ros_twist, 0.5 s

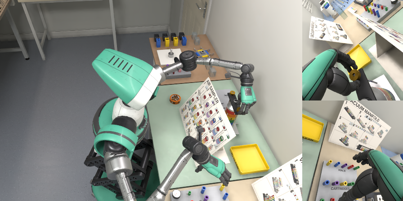R 475 -214 248, 0 0 -100, 100 0 0, 96, tips 15 -12 123, 21 106 124, 4 106 125, -13 107 122, -28 104 102. L 595 215 222, -2 1 -100, -30 95 2, 26, tips 14 -25 124, 24 -66 126, 6 -66 125, -11 -43 56, -22 -41 51. Base. Camera 336 -745 1188, -16 67 -72, 97 25 2

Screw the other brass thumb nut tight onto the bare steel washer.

right_twist: {linear: {x: 0.000, y: 0.000, z: 0.000}, angular: {x: 0.00, y: 0.00, z: 0.00}}
right_gripper: {position: 0.096}
right_thumb: {thumb_x: 0.000, thumb_y: 0.000, thumb_z: 0.000}
right_index: {index_x: 0.000, index_y: 0.000, index_z: 0.000}
right_middle: {middle_x: 0.000, middle_y: 0.000, middle_z: 0.000}
right_ring: {ring_x: 0.000, ring_y: 0.000, ring_z: 0.000}
right_little: {little_x: 0.000, little_y: 0.000, little_z: 0.000}
left_twist: {linear: {x: -0.002, y: 0.000, z: -0.002}, angular: {x: 0.02, y: -0.01, z: 1.95}}
left_gripper: {position: 0.034}
left_thumb: {thumb_x: 0.000, thumb_y: 0.007, thumb_z: 0.000}
left_index: {index_x: 0.000, index_y: -0.009, index_z: 0.000}
left_middle: {middle_x: 0.000, middle_y: -0.007, middle_z: 0.000}
left_ring: {ring_x: 0.001, ring_y: 0.005, ring_z: 0.010}
left_little: {little_x: 0.001, little_y: 0.003, little_z: 0.007}
cmd_vel: {linear: {x: 0.000, y: 0.000}, angular: {z: 0.000}}
